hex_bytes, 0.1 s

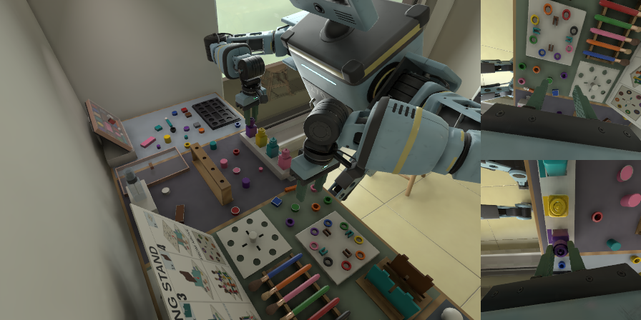R 24 563 829, 0 100 1, -75 0 -66, 26. L 156 494 408, 0 100 0, -85 0 -52, 48. Base. Camera 666, -2 68 73, 100 3 0

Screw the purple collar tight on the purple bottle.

7FC7FF803808806AB0DA1800800800800800800900800800800
